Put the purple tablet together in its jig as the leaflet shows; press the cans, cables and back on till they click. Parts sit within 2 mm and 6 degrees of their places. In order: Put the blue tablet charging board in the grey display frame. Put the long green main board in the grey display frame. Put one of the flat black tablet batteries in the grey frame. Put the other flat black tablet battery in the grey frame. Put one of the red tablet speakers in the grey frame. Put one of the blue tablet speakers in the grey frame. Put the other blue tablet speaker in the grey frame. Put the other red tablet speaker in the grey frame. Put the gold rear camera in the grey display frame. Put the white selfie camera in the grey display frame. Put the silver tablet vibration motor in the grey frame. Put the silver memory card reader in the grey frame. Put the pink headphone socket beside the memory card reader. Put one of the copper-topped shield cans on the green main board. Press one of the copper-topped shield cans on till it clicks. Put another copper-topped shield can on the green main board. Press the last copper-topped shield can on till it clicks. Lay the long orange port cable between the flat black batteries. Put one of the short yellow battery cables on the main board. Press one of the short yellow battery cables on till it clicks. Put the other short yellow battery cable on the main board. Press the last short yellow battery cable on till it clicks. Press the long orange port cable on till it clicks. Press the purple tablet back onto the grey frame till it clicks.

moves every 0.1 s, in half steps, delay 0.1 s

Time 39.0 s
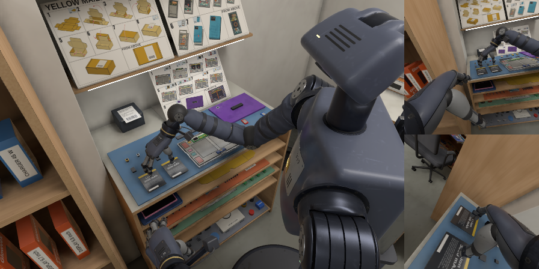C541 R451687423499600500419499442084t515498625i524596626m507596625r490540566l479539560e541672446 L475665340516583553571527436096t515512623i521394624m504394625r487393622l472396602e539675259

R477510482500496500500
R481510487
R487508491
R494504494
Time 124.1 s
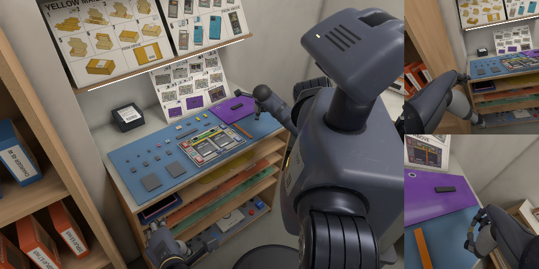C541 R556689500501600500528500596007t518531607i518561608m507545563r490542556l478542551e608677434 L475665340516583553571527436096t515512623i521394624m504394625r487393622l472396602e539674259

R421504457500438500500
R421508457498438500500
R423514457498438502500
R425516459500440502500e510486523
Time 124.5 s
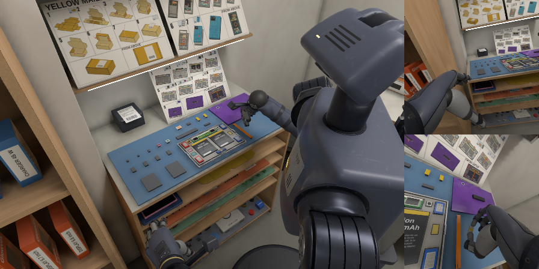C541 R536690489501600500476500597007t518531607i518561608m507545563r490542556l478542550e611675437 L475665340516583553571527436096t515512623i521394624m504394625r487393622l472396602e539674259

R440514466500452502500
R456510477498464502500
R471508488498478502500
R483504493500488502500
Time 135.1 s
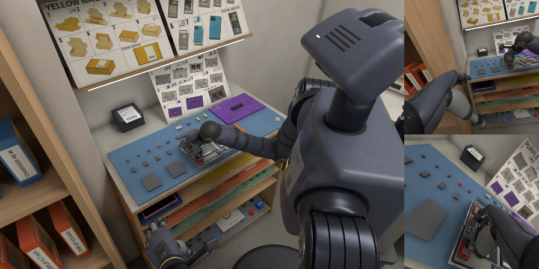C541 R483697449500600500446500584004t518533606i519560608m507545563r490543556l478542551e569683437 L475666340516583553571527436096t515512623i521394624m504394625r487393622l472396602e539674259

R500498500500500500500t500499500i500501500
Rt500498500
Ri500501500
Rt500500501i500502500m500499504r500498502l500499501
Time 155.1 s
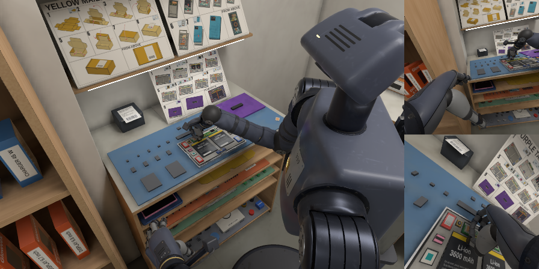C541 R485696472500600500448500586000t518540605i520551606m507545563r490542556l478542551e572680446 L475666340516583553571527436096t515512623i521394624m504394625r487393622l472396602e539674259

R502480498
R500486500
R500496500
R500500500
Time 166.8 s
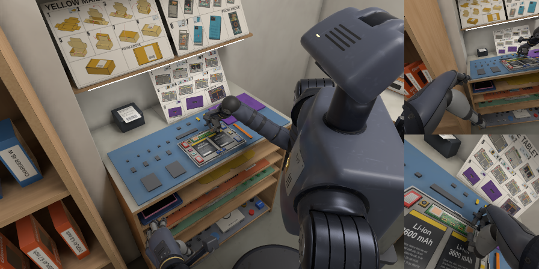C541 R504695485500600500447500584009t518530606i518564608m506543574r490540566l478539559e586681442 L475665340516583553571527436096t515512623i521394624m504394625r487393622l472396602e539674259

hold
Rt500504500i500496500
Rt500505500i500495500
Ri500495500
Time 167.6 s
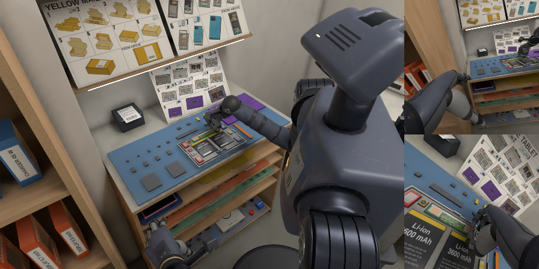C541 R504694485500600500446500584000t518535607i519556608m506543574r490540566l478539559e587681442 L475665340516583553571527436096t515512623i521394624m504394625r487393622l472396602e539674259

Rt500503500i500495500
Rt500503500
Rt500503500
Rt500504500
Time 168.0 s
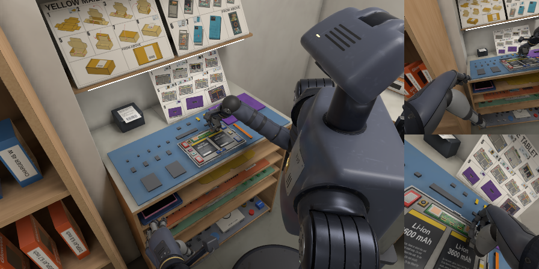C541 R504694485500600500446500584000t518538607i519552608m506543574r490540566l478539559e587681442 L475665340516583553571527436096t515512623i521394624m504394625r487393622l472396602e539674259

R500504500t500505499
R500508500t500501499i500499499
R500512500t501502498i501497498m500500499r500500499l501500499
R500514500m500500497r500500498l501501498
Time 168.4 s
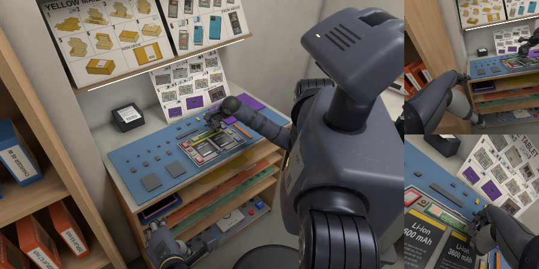C541 R504695485500600500446499584000t517540607i519552608m506543574r490540566l478539559e587681441 L475665340516583553571527436096t515512623i521394624m504394625r487393622l472396602e539674259

R502518498498498498500t501503498i501496498r500500497l501500497
R502524498t501505498i501494498m500500497r500500497
R500526498t501506497i501494497m500500497r500500497l500500498
R500528496m500500497r500500497l500500498
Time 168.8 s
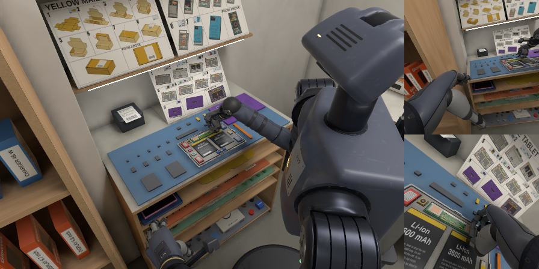C541 R504696486499600501446499584000t518540605i520551606m506543570r490540562l479539557e587681441 L475665340516583553571528436096t515512623i521394624m504394625r487393622l472396602e539674259

R500528496t500506498m500500497r500500497l501501498
R500528498498500496500m500500497r500500497l501501498
hold
Rm500500497r500501498l500500498
hold
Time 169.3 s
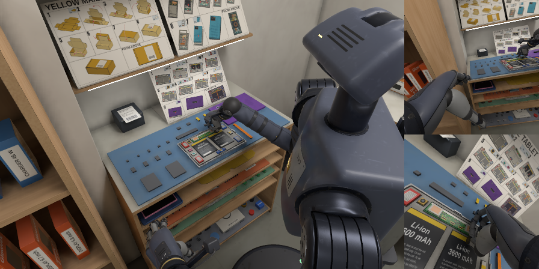C541 R504696486499600501446498584000t518540604i521551605m506544565r491540558l479540553e587681441 L476665340516583554571528436096t515512623i521394624m504394625r487393622l472396602e539674259

hold
R500520496m500501499r499501499l500501499
R500512496
R500504498t500502500i499498500m500500502r500500501l500500501
R502496498500496498500t500495501i498505501m500500506l501498503
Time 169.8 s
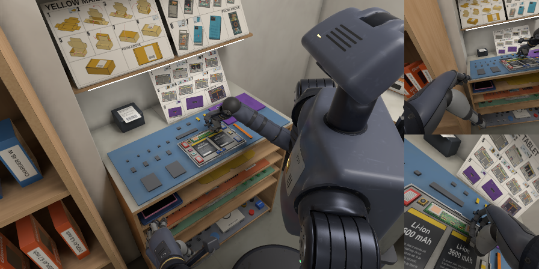C541 R504696485500600500446500584000t518541605i520551606m506544564r490541557l479541552e587681441 L475666340516583553571527436096t515512623i521394624m504394625r487393622l472396602e539674259

R508488503500484498500t500491503i498511502m500501508r500499506l500499505
R519484511500468498500t500491502i498511501m500501505l500499504
R527486514500454500500t500494501m500500505
R531490516498446500500r500500502l500500502
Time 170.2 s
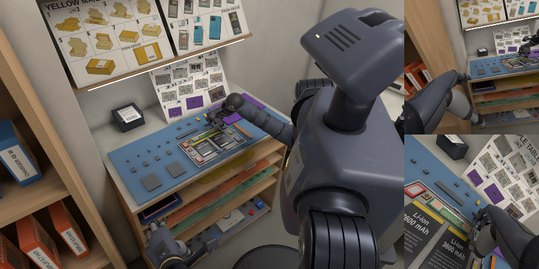C541 R507694487501600500433501574006t517532607i518561608m506545571r490540563l478539557e591679444 L475665340516583553571527436096t515512623i521394624m504394625r487393622l472396602e539674259

R531492516498444500500m500499503r500500502
R531494516498442500500r500500502l501500502
R531496516500442500500r500500502
R531496516500444500500
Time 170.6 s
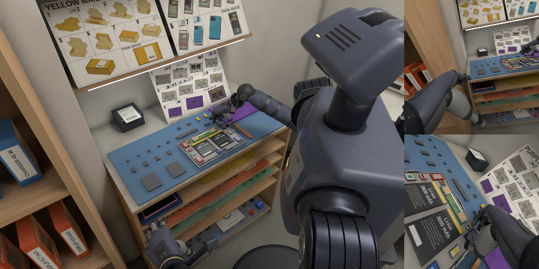C541 R515692491501600500406501533007t518531607i518563608m506544574r490540565l479539559e606668454 L475665340516583553571527436096t515512623i521394624m504394625r487393622l472396602e539674259

R533500516498444500500e526464530
R533502516498442500500e518468529
R531502516500442498500e510470529
R531502516500442498500
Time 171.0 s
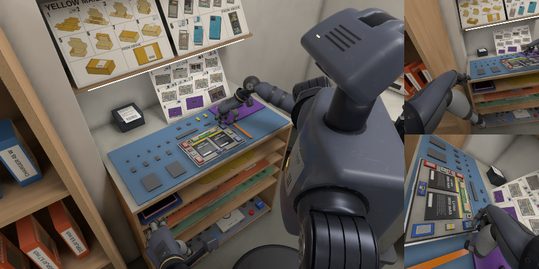C541 R521692494502600500400502496007t518531607i518563608m506544574r490540566l479539559e611662459 L475665340516583553571527436096t515512623i521394624m504394625r487393622l472396602e539674259

R531506516500442500500
R531506516500446500500
R525504512500454498500
R519504509500466498500
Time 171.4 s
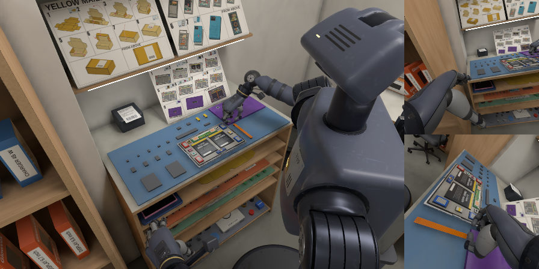C541 R528693497502600501412502452007t518531607i518563608m506544574r490540566l479539559e610655467 L475665340516583553571527436096t515512623i521394624m504394625r487393622l472396602e539674259

R512504505500478500500
R506502504500488500500
R502500502
hold
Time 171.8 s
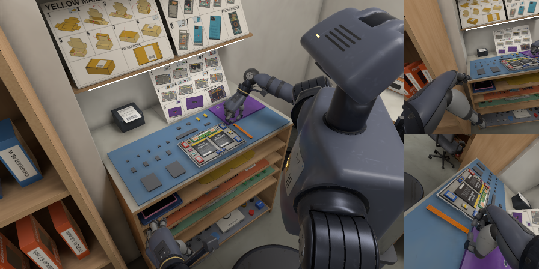C541 R530693499502600501418502443007t518531607i518563608m506544574r490540566l479539559e609654469 L475665340516583553571527436096t515512623i521394624m504394625r487393622l472396602e539674259

hold
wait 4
R498512498
R498524498
R498524498
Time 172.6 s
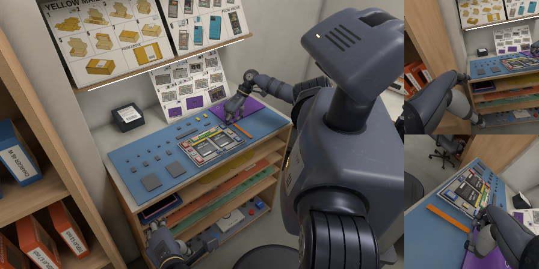C541 R530696498502600501418503443007t518531607i518563608m506544574r490540566l479539559e609654469 L475665340516583553571527436096t515512623i521394624m504394625r487393622l472396602e539674259

R498518500
R500512500
hold
Ri500501501
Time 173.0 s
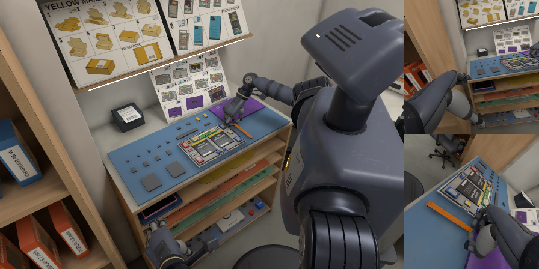C541 R529699498502600501418502443007t518531607i518562607m506544574r490540566l479539559e609655468 L475665340516583553571528436096t515512623i521394624m504394625r487393622l472396602e539674259

Rt500505500i500497501
Ri500496501
Ri501495500
Rt500502500i501495500
R500500500t500497500i501495500
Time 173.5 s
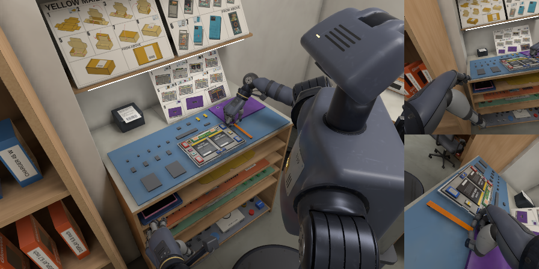C541 R529699498502600501418502443001t518535607i518559608m506544574r490540566l479539559e609655468 L475666340516583553571527436096t515512623i521394624m504394625r487393622l472396602e539674259

Rt500499499i500498499m500500499
Rt500502497i500497497m500500497r500501498l500500498
Ri500499498r500500497
Rt501506498i501496499m500500497l500500497
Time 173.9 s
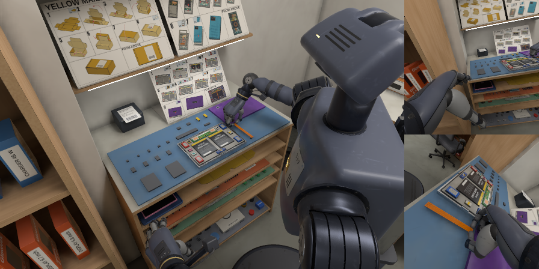C541 R529699498502600501418503443001t518534606i518557608m506544572r490541565l479539558e609655468 L475665340516583553571527436096t515512623i521394624m504394625r487393622l472396602e539674259

Ri501495498m500500497r500500497
Rm500500497r500500497l501501497
Rm500500497
Rm500500497r500500497l501501498
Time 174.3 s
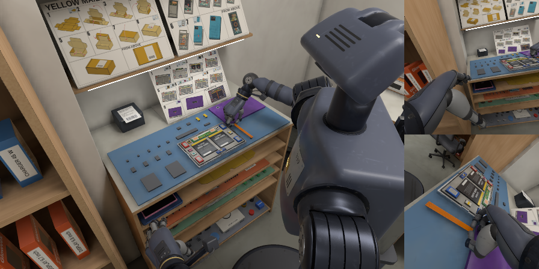C541 R529699498502600501418503443001t518534606i519557608m506544569r490540561l479540555e609655468 L475665340516583553571527436096t515512623i521394624m504394625r487393622l472396602e539674259

Rm500500497l500500498
R500492500
R500482500m500500497r500501498l500500498
R500466500
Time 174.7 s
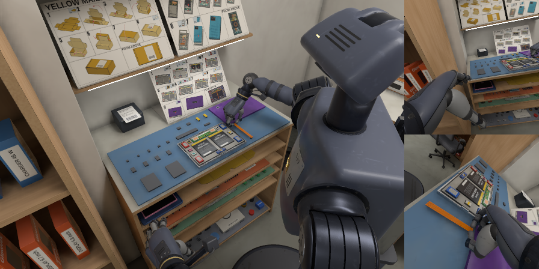C541 R529698498502600501418503443001t518534607i519557608m507544566r490540559l479540553e609655468 L475665340516583553571527436096t515512623i521394624m504394625r487393622l472396602e539674259

R496456496
R477458486m500501499r499501499l500501499
R454472473
R437482464
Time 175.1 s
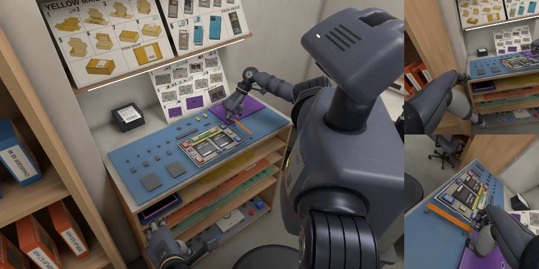C541 R527690497502600502418503443001t518534607i519557608m507544563r490541557l479540552e608653470 L475665340516583553571527436096t515512623i521394624m504394625r487393622l472396602e539674259

R431488459r500501499l500501499
R431494457500502500500
R431498459
R431504459
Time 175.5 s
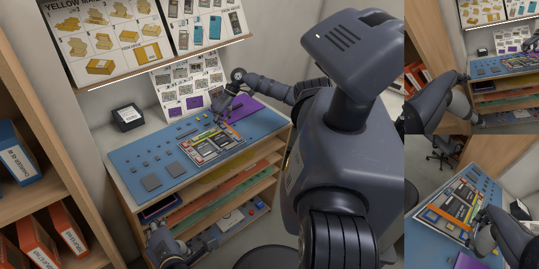C541 R513688488503600502418503443001t518534607i519557608m507545563r490542556l478542551e601652474 L475665340516583553571527436096t515512623i521394624m504394625r487393622l472396602e539674259

R431510459500502502500
R441512464
R454510471
R471508482
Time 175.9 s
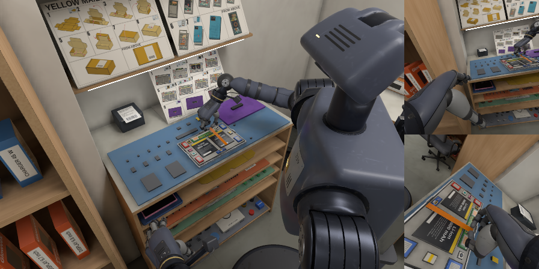C541 R498690479503600502417504444001t518534607i519557608m507545563r490542556l478542550e589654477 L475666340516583553571527436096t515512623i521394624m504394625r487393622l472396602e539674259

R483504489
hold
hold
R500500500
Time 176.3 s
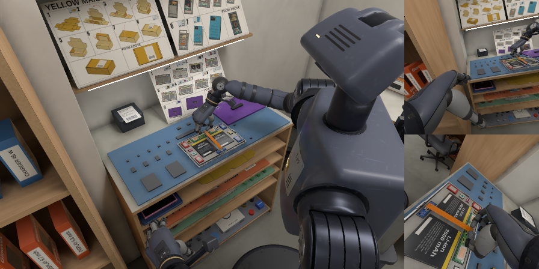C541 R494690477503600502417503444001t518534607i519557608m507545563r490542556l478542550e587655476 L475665340516583553571527436096t515512623i521394624m504394625r487393622l472396602e539674259

hold
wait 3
R500508500
R500516500
R500520500500498500500
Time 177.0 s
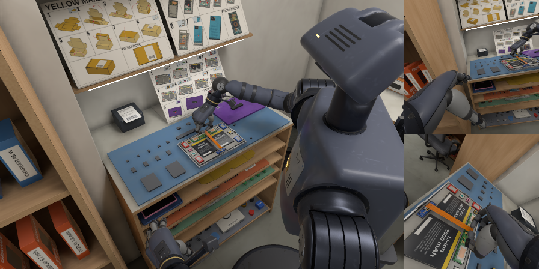C541 R494691477502600502417503444001t518534607i519557608m507545563r490542556l478542550e587655476 L475665340516583553571527436096t515512623i521394624m504394625r487393622l472396602e539674259

R500518500
R500514500
R500510500
R500506500
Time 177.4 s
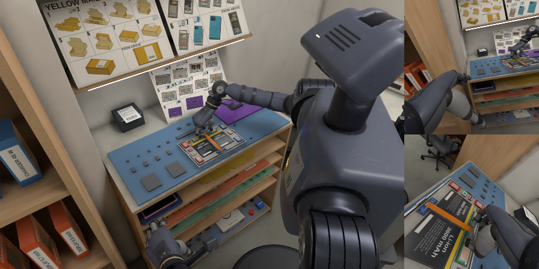C541 R494695477502600502417503444001t518534607i519557608m507545563r490542556l478542550e587656475 L475665340516583553571527436096t515512623i521394624m504394625r487393622l472396602e539674259

R500504500
hold
hold
hold
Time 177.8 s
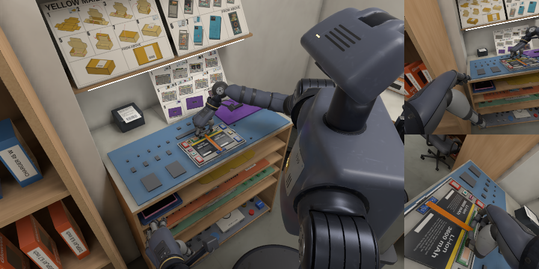C541 R494696477502600502417503444001t518534607i519557608m507545563r490542556l478542550e587657475 L475665340516583553571527436096t515512623i521394624m504394625r487393622l472396602e539674259

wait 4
Rt500502499i500497499
Rt499500500i500499500
Rt500498500i500502500
Rt500497500i500503500
Ri500504500m500500501
Rt500499500i499503500m500499505r500498503l500499501
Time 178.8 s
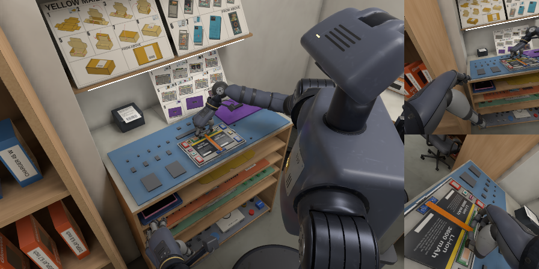C541 R494696477502600502417503444004t518533607i519558608m507545563r490542556l478542550e587657475 L475665340516583553571527436096t515512623i521394624m504394625r487393622l472396602e539674259

Rt500501500m500500506r500498506l501498505
Rm500500506r500499505l500498504
Rm500500506r500500503l501499506
Rm500500502r500500502
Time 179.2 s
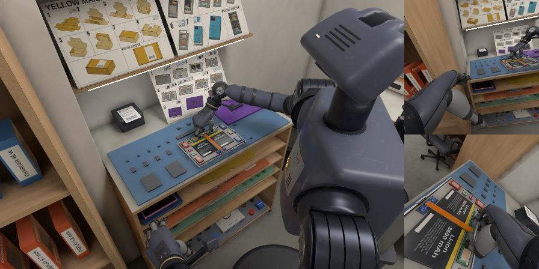C541 R494696477502600502417503444005t518532607i518561608m507544570r490541561l478540555e587657475 L475665340516583553571527436096t515512623i521394624m504394625r487393622l472396602e539674259

Rm500500502r500500502l501500504
Rm500500502r500500502l500500502
Rm500500502r500500502
R500496500
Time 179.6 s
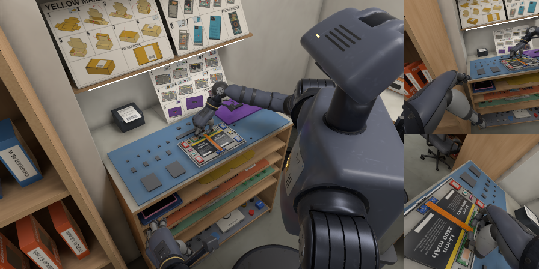C541 R494696477502600502417503444005t518532607i518561608m507544573r490541564l479539559e587657475 L475665340516583553571527436096t515512623i521394624m504394625r487393622l472396602e539674259

R502490500r500500501
R501486508500508500500t499492500i499508499r500500501
R497490520500524500500t499491501
R494492530500540500500m500500501r500500501
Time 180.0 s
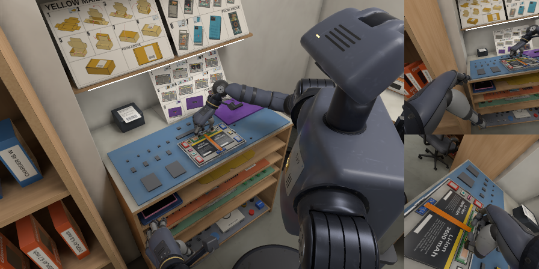C541 R494694479502600502413503451014t517527607i517567608m507544573r490541565l478539559e588656475 L475665340516583553571527436096t515512623i521394624m504394625r487393622l472396602e539674259

R493492539498550500500t500497499
R493490543500554502500i500501500
R493492543500554502500t500500499l500500501
R493494543500554502500
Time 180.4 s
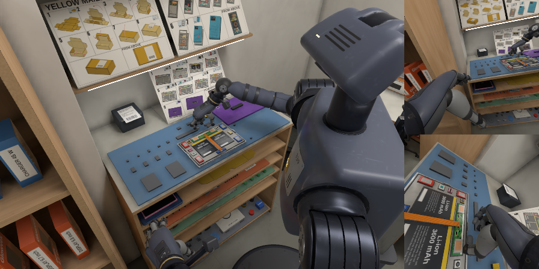C541 R492692486502600500401502483018t517524606i517569607m507544574r490540566l478539559e590657474 L475665340516583553571527436096t515512623i521394624m504394625r487393622l472396602e539674259

R493496545502556500500
R493498543502556500500
R491500543502554502500e481524483
R493502543502554500500
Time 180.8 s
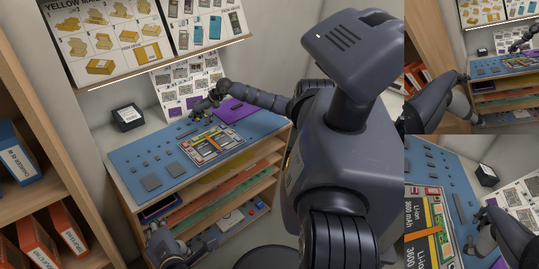C541 R491691496501600499403501525018t517524606i517570607m507544574r490541566l478539560e589660472 L475665340516583553571527436096t515512623i521394624m504394625r487393622l472396602e539674259

R493504543500556500500
R493506543500556500500
R493508543502554500500
R493506539502548500500
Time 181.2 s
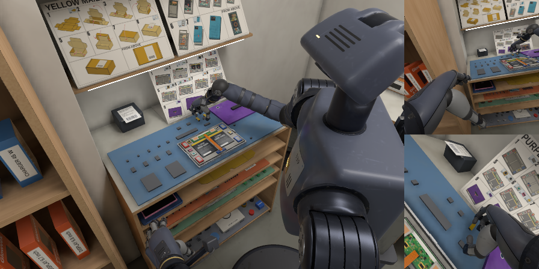C541 R489692506501600499422501563018t517524606i517570607m507544574r490541566l478539560e583665468 L475665340516583553571527436096t515512623i521394624m504394625r487393622l472396602e539675259

R494504530502540500500
R495504520502528500500
R499502512502516500500
R500502504
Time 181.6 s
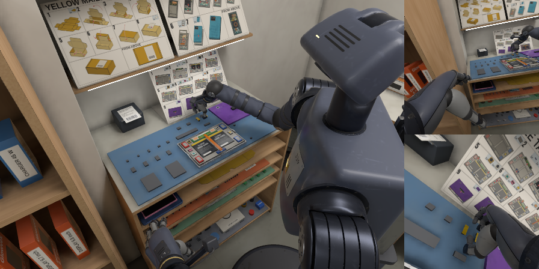C541 R488694512500600500442500582018t517524606i517570607m507544574r490541566l478539560e575667466 L475666340516583553571527436096t515512623i521394624m504394625r487393622l472396602e539675259

R500500500500502500500
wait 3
R500500500
hold
hold
R494512496
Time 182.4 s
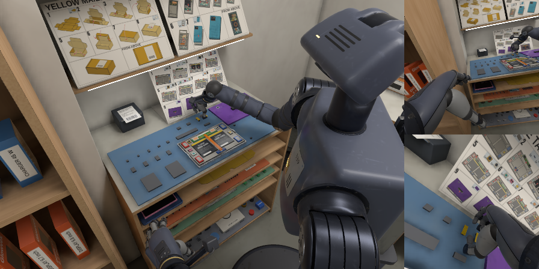C541 R488694512500600500443500582018t517524606i517570607m507544574r490541566l478539560e575667466 L475665340516583553571527436096t515512623i521394624m504394625r487393622l472396602e539675259

R490524495
R492526497
R496518498
R500510498
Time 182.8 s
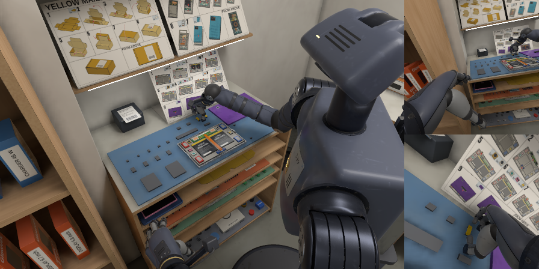C541 R486698511500600500443500582018t517524606i517570607m507544574r490541566l478539560e574669465 L475666340516583553571527436096t515512623i521394624m504394625r487393622l472396602e539675259

R502506500
hold
hold
Rt500504500i500496500
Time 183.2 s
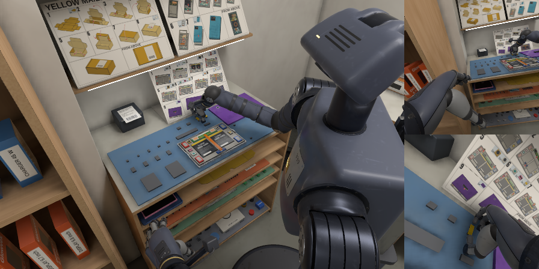C541 R486699511500600500443500582018t517524606i517570607m507544574r490541566l478539560e574669464 L475665340516583553571527436096t515512623i521394624m504394625r487393622l472396602e539675259

Rt501505500
Ri501495500
Ri501495500
Rt499500500i501495500
